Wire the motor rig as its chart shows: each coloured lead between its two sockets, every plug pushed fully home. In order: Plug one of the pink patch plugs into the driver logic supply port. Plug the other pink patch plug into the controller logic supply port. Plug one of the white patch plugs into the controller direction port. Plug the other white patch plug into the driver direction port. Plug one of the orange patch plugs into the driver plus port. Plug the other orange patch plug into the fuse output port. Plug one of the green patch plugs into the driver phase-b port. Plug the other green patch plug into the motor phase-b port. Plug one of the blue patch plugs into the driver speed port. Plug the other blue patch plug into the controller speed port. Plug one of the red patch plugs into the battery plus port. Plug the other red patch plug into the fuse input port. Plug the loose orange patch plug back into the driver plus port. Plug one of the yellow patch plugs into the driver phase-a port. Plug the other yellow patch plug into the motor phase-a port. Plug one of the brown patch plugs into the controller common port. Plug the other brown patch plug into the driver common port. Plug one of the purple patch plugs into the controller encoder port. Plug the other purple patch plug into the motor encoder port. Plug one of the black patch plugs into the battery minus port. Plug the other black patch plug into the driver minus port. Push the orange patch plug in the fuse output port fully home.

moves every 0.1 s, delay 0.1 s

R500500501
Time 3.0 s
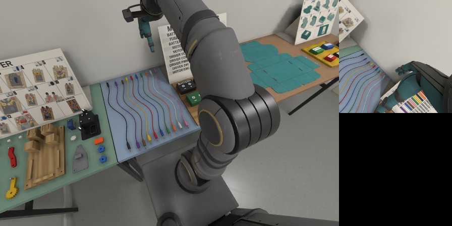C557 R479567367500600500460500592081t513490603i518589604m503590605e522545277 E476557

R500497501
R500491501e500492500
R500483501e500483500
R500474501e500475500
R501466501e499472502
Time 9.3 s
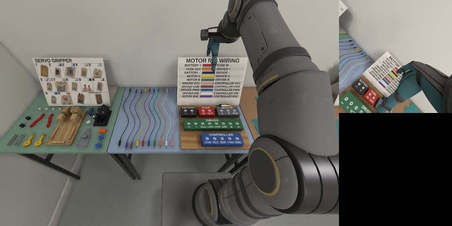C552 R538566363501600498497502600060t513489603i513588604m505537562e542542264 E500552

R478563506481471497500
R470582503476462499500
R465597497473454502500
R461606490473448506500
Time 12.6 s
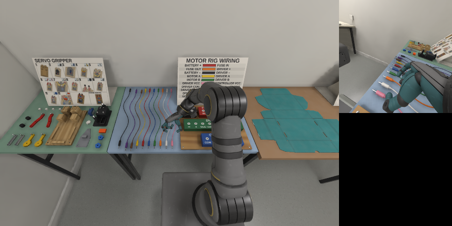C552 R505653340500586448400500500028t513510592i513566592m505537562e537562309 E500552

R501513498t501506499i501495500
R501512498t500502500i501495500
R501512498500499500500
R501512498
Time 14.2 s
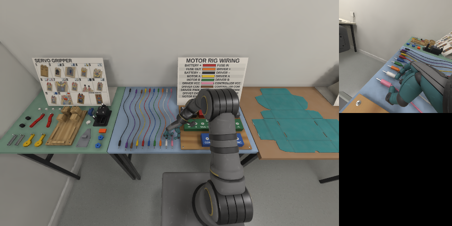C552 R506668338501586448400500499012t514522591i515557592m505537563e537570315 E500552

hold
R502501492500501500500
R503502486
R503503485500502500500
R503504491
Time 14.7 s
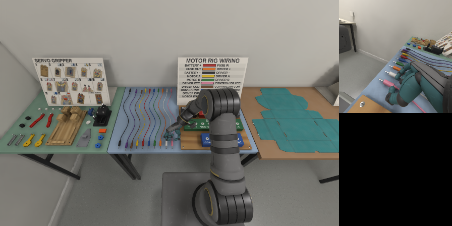C552 R506669335500586448400500500012t514522591i515557592m505537563e538569315 E500552

R504504496
R505504499
R505504500
R505505500
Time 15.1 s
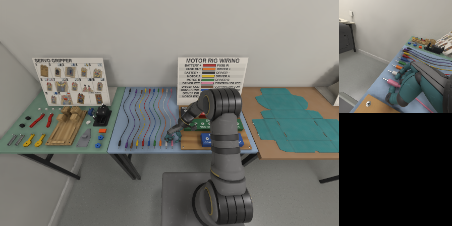C552 R507670334500586448400500501012t514522591i515557592m505537563e538568314 E500552

R503505500
R501504500
R501504500
hold
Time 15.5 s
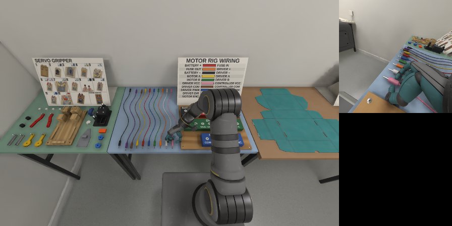C552 R508671334500586448400501501012t515522591i515557592m505537563e539569315 E500552

hold
R501503499500500501500t498499500
hold
Rt497499500
R502502499t498502501i500497500
Rt499504501i501495500
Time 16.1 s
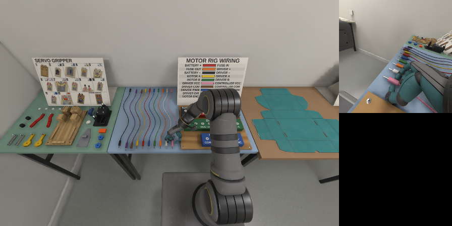C552 R507672334501586449400501501010t515524590i515556592m505537563e538569315 E500552

Ri500495500
Rt500502500i501495500
Rt500501500i500495500
Rt500501500i501495500
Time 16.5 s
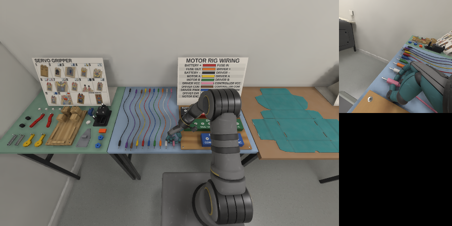C552 R508672334500586449400500501003t515527591i515550592m505537563e539570315 E500552

Rt500502500i501495500
Rt500499499i500499499
Rt500502498i500497498m500500499
Rt501505496i501495496m500500497
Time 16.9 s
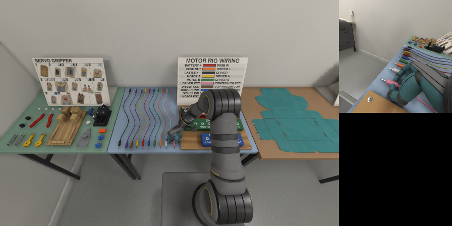C552 R508672334500586448400500501002t515527591i516548592m505537563e539570315 E500552

Rt501508496i501493496
R500495500m500500497
R500490500t500506498i501494498m500500497
R500482500t500504498i501496498
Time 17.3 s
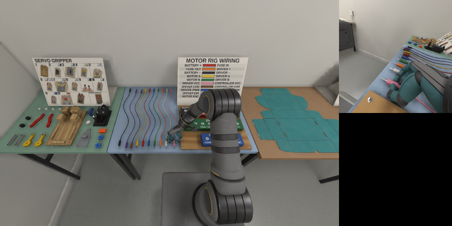C552 R508671334500586448400500501002t515528590i515548592m506537559e539569315 E500552

R501478500t500504499m500500497
R501481500
Rm500500497
hold
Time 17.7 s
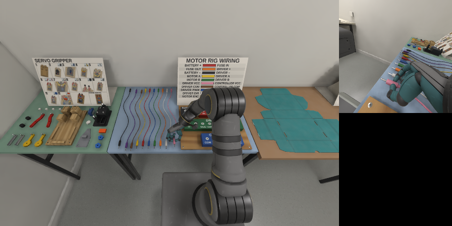C552 R508665334500586449400500501002t515527591i516547592m506537556e539565312 E500552

hold
Rm500501498
hold
R500498500t501506498i501495498m500501499
R499486500t501508496i501492496
R498470500t501509495
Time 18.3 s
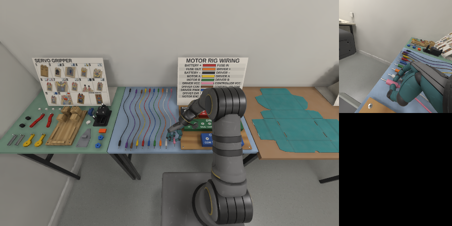C552 R508665334500586448400500501003t515527591i516547592m506538553e539565312 E500552

R496449500t501510495i502491495e496474473
R495432500
R494421500t501512494i502489493
R494414499t501513493i499487491m500500499
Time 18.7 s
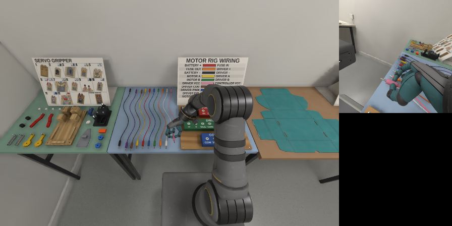C552 R506649334500586449400500501002t515528590i519547592m506538553e538556302 E500552

R493412499t502515492i500485490
R493411499501500499500t503517491i503484489
R493411499506503492500t503519489i503482487
R493411499513507484500t503520487i504482486
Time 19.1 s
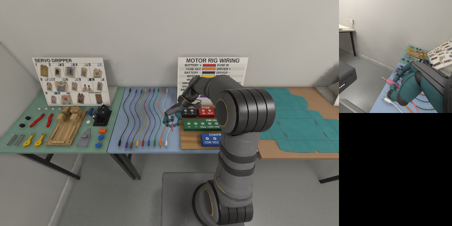C552 R504626334500586449400500501002t515528591i515547592m506538552e539549292 E500552

R493414499519512476500
R495420499522516472500
R501428503524519470500
R509439508525520471500
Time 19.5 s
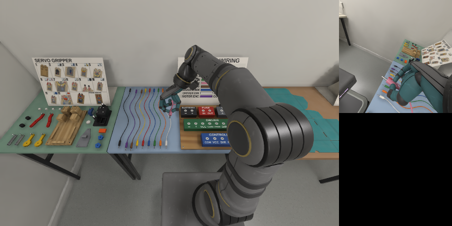C552 R503600334515592464403521512002t515528591i516547592m506538552e539543275 E500552

R520467515527522472500
R530497519528523473500
R535523521529523475500
R537538521530523476500
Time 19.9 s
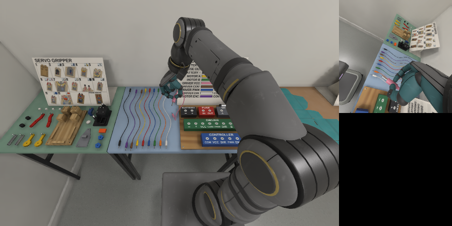C552 R508586338538591483419541542002t515528591i516547592m506538552e540542265 E500552

R536545521532522478500
R536548520534521480500
R536549521536520481500
R536551521537518482500
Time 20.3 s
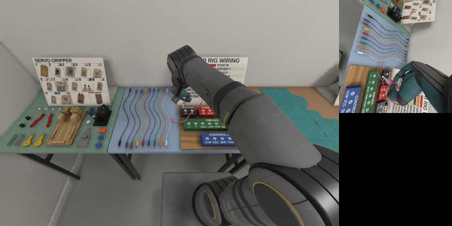C552 R521600346559580502448537577002t515528592i516547592m506538552e541542256 E500552

R537554523537515482500
R539559524537513482500
R541563525534510483500
R542566525529506486500
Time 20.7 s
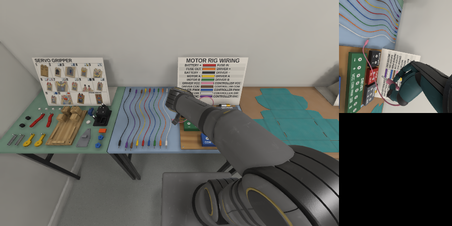C552 R534615354577562517470512595002t515528592i516547592m506538552e538542264 E500552

R541565524521502491500
R539562520
R531553514
R523542508i504483488
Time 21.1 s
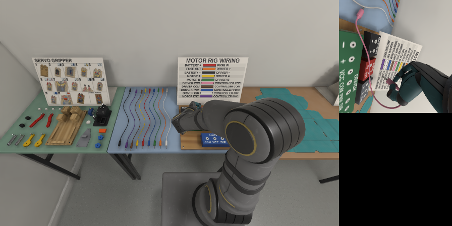C552 R545632361583550526474494596002t515528592i516547592m506538552e539545282 E500552

R514527504
Rt502517489i503486491
Rt501513492i502490494m500500499
Rt501511493i502492496
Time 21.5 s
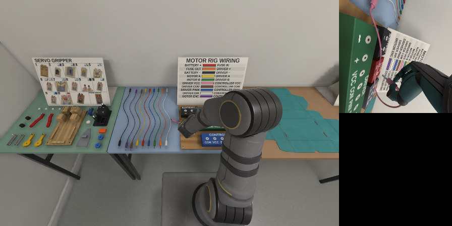C552 R551642363583549527473492596002t516528592i515547592m506538552e541550294 E500552

hold
Rm500500501
hold
hold
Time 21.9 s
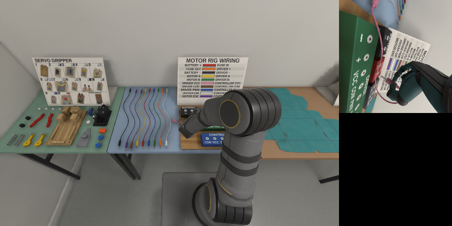C552 R551643363583549527473493596002t516528590i518547593m506538552e541550294 E500552

Rt500509495i499490493
hold
hold
hold
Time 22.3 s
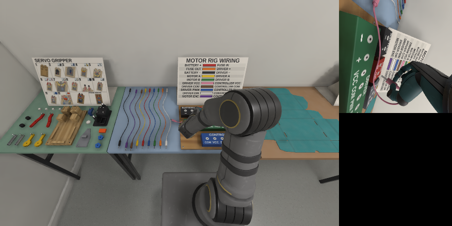C552 R551643363583549527473493596002t515528590i516547593m506538553e541550294 E500552

hold
hold
R500508498500500493500
R500517496501500486500
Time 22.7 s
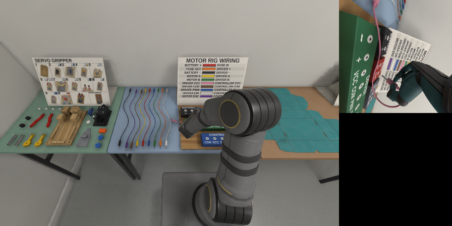C552 R551643363583549527473493596002t515528591i515547593m506538553e541550294 E500552

R498525494501500479500
R497527495502500478500
R498522496501500483500
R499516497
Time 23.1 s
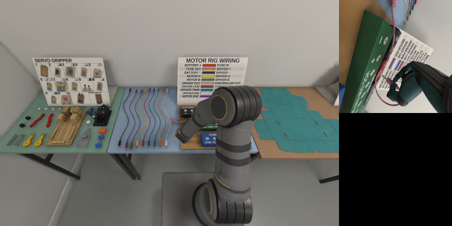C552 R551648362590534527472497596002t515528591i515547593m506538553e538558304 E500552

R500510499
R500507499
R499506500
R498506500
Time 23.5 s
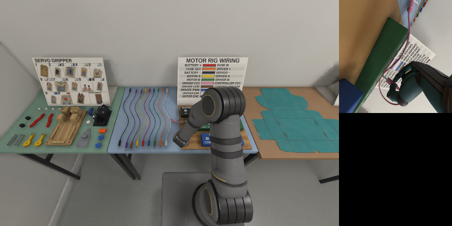C552 R551653361593526527472498596002t515528591i515547593m506538553e536564310 E500552

hold
hold
hold
hold
